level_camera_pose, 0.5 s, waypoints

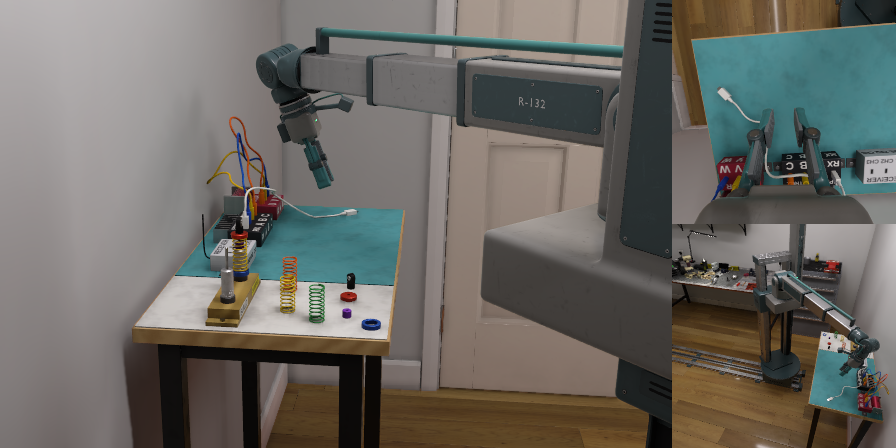R -19 440 1701, 36 93 -5, -13 0 -99, 26. Base. Camera 550, 0 30 95, 100 -1 0
R495610675536593495487500401026 B500500500

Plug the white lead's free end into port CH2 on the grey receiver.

R495619692565569530542500409026
